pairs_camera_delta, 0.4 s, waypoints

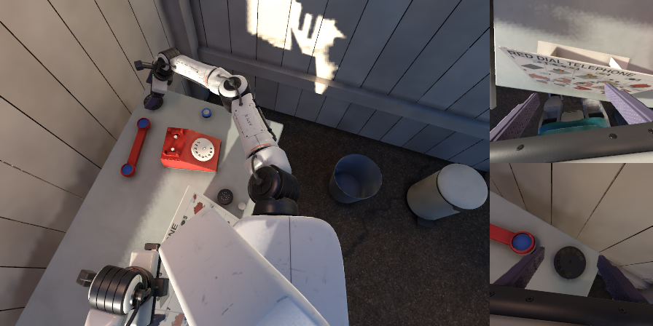R -383 -277 1162, -53 24 81, -3 -96 26, 103. L -193 286 686, 1 36 93, 3 -93 36, 128. Base. Camera 1058, -1 -36 -93

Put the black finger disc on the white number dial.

R: position x=+3 y=+5 z=+14 rotation rx=-5.5 ry=+1.6 rz=+6.7 | L: position x=+0 y=+0 z=+0 | base forward=+0 left=+0 turn_left=+0.0
